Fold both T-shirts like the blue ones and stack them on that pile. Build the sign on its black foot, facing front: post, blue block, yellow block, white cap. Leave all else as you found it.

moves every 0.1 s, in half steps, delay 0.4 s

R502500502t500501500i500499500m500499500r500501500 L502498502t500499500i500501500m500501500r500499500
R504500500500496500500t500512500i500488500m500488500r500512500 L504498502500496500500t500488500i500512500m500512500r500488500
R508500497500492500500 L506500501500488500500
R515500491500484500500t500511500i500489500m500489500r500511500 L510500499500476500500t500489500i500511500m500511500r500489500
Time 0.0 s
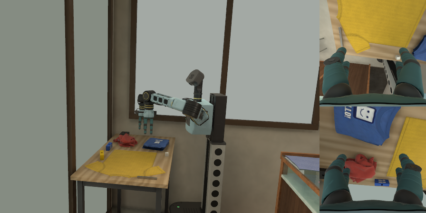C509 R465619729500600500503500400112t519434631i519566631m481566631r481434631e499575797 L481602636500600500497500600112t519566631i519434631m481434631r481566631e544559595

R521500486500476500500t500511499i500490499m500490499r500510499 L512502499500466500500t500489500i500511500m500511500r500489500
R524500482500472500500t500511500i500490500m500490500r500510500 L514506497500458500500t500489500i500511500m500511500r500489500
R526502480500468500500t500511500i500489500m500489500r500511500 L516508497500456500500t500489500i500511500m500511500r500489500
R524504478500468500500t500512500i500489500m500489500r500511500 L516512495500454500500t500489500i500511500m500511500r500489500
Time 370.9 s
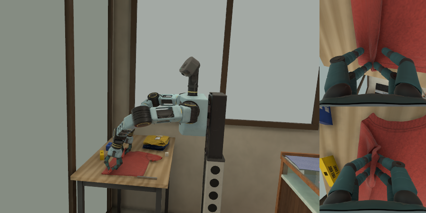C509 R437655676477596515597523505000t519495632i519510632m481508632r481492632e488565724 L428656605479598502598521493037t519527631i519474631m481492628r481508628e476563549

hold
L500498500
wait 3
R504500500498500498500i500461471m500462471 L504500498498500498500t500498500i500501501m500491502r500509502
R506498501498500496500t500517489i500471482m500473482r500527482 L506500499498500496500i500501500m500477503r500522503
R508498499496500496500t500497497i500495495m500496495r500503495 L508500499m500474503r500525503
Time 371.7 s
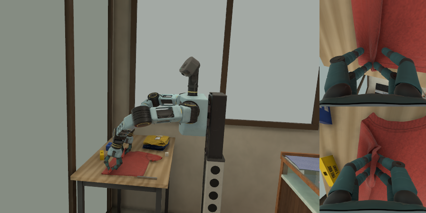C509 R437655676477596514597522505000t519495632i519510632m481508632r481492632e488565724 L428656605479598502598521493037t519527631i519474631m481492628r481508628e476563549

R508498499497502494500t499482500i500513499m500514499r500485499 L508498499498500496500m500486502r500514502
R508498499495502494500t499481500i500517500m500518500r500482500 L510498499499500494500m500498501r500502501
R508498501t500483500i500518501m500519500r500482500 L510498499r500497500
R508498501495502494500t500494500i500509500m500509500r500491500 L510498499499500494500m500503500r500497500
R508498501i500502500m500502500r500498500 L508498501
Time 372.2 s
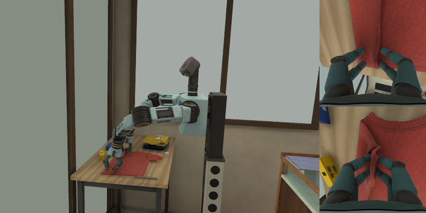C509 R438655676479597513598520504005t519489630i519510630m481510630r481490630e488565724 L428656605481598502598519493034t519525631i519475631m481471631r481528631e476563549

R510496499495502494500 L508498501501500494500
R510496499495500494500t500501500 L510498501501500494500
R512498499495502494500 L512498499m500501500
R516498499 L514498497498500496500
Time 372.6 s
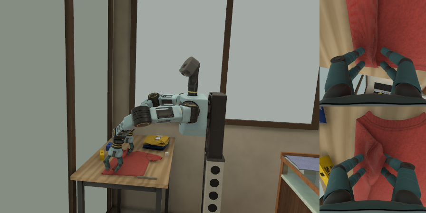C509 R439654676483598511598517503036t518474631i519526631m481526631r481474631e489565725 L430656605484599501598516493034t519525631i519475631m481474631r481526631e476563549

R522498498497506494500e503496506 L518498498499500494500
R526496496495506494500e502494504 L522498498499500492500e500494502
R529496494493508491500 L524496498499500492500
R531496495493508489500 L526496498499500492500
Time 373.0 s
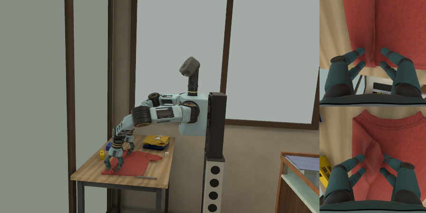C509 R440654676486599509599514502034t518475631i519525631m481525631r481475631e489566726 L431656605487599501599513493034t519525631i519475631m481475631r481526631e476563549

R533494495493510489500 L528494498499500492500
R531492495495512492500 L528492496499500492500
R529486494495512494500 L526486496
R527482492496512496500 L524482498
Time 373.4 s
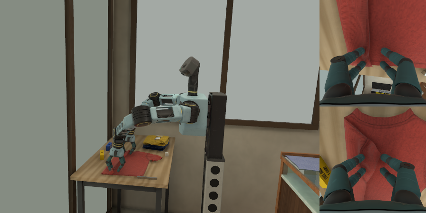C509 R444654675490599506599510497034t518475631i519525631m481525631r481475631e490565727 L434656604491600501599509493034t519525631i519475631m481475631r481526631e476562549

R523476492496512498500 L522478498500500496500
R521474494496512498500 L520474498
R516472495496510498500 L518472500
R514470495496510498500 L516472499
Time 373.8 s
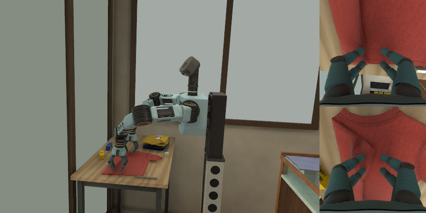C509 R449652674494600504599506491034t518475631i519525631m481525631r481475631e491564729 L438654604494600500600506493034t519525631i519475631m481475631r481526631e477561547

R512472495496508498500 L514474501498500498500
R510474495 L512474499
R508478497498506500500 L510478501
R506482497 L508482501500500498500
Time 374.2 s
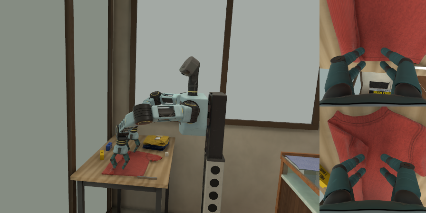C509 R451648673496600502599505485034t518475631i519525631m481525631r481475631e492562731 L441650604495600500600505493034t519525631i519475631m481475631r481526631e478559545

hold
hold
R502496500
hold
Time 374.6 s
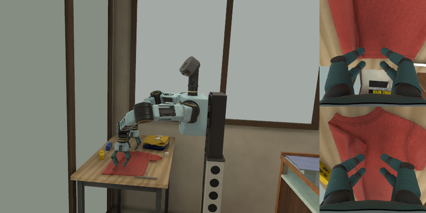C509 R452645672496600501598504482034t518475631i519525631m481525631r481475631e493561732 L442647604496600500600504493034t519525631i519475631m481475631r481526631e478557544

hold
R516498497500504498500t500502499i500496499m500496499r500504499 L512498497t500497499i500503499m500504499r500496499
R531498493498508498500t500506498i500490497m500490497r500510497 L524498496t500494498i500508498m500509497r500491497
R551498488498514498500t500503499i500496499m500496499r500504499 L539498495500500498500t500498499i500503499m500503499r500497499
R568498484498520498500t500506499i500492498m500491498r500508498e507494509 L551498494t500496499i500507498m500507498r500493498e507500491
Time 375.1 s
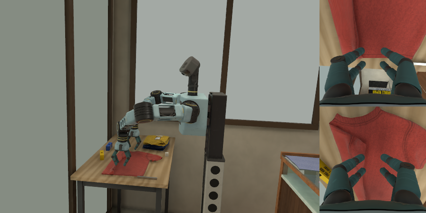C509 R452644672496600501598504481034t518475631i519525631m481525631r481475631e493561732 L442646604497600500600503493034t519525631i519475631m481475631r481526631e478557544

R578500483500524498500t500498502i500504502m500504502r500496502 L559498493500502498500t500502501i500497501m500497501r500503501e511492483
R582500481500526498500 L563498491500502498500e514494479
R582500479498526498500t500497501 L563498491i500496502r500504502
R584500479498528496500m500503500 L561500493500502498500m500497501
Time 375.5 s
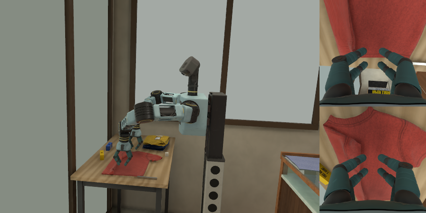C509 R458644671497600500597503476023t518479630i519518629m481518630r481481629e494561734 L447646603497600500600503493025t519521630i519480629m481481630r481520630e480557542

R584500479498528496500r500499500 L561500493500502496500
R584500479498530496500i500501500 L561500493498504496500
R582500477498530496500 L561500493
R582504475498532496500 L557502493
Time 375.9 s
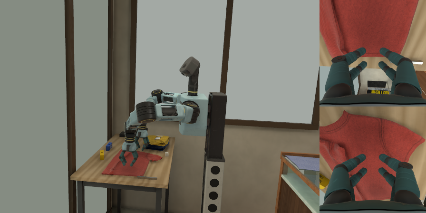C509 R471644668498600500593502462028t518477631i519522631m481522631r481477631e494560735 L456646602498600500600502492030t519523631i519477631m481478631r481523631e482556538

R576516476498530498500 L553512494500502498500
R570532478500528498500 L547526496
R558544481500522498500 L538538497e503534492
R548550482500518498500 L530542497e500538496
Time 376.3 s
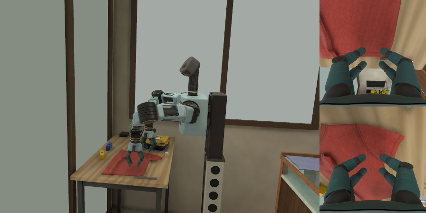C509 R483644664500600500585500448029t518477631i519523631m481523631r481477631e494561735 L465646601499600500599501490030t519523631i519477631m481477631r481523631e484556536

R535546487498514500500 L522538496
R527538490500512500500 L518530498
R518524496 L512520499
hold
